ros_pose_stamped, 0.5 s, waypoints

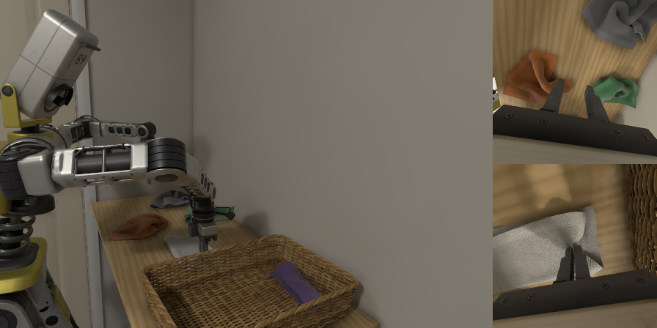R 479 -129 34, 0 0 -100, 3 -100 0, 4. L 415 320 171, 14 0 -99, 99 7 14, 37. Base. Camera 181 -1028 532, 43 88 -21, 90 -43 4
right_pose: {position: {x: 0.4792, y: -0.1292, z: 0.0336}, orientation: {x: -1.000, y: -0.013, z: -0.001, w: 0.000}}
right_gripper: {position: 0.0043}
left_pose: {position: {x: 0.4146, y: 0.3199, z: 0.1707}, orientation: {x: 0.681, y: 0.729, z: 0.048, w: 0.052}}
left_gripper: {position: 0.0366}
base: {forward: 0.0000, left: 0.0000, turn_left: 0.000}

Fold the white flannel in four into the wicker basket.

right_pose: {position: {x: 0.4793, y: -0.1313, z: 0.0212}, orientation: {x: -1.000, y: -0.013, z: -0.001, w: 0.000}}
right_gripper: {position: 0.0193}
left_pose: {position: {x: 0.4147, y: 0.3199, z: 0.1706}, orientation: {x: 0.681, y: 0.729, z: 0.048, w: 0.052}}
